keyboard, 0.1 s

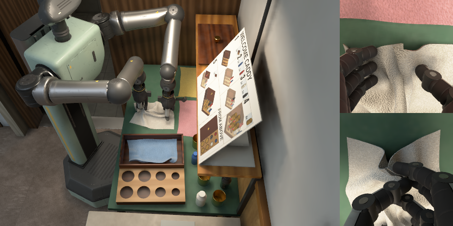R -155 1215 1002, -1 100 1, 9 0 100, 0, tips 0 11 138, 23 5 142, 0 21 149, -23 -6 141. L -11 1243 985, 0 100 2, -8 2 -100, 52, tips 0 35 145, 23 -34 147, 0 -34 147, -23 -33 147. Base. Camera 2065, 0 78 62, 100 0 0

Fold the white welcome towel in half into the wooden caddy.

L> f1 x1
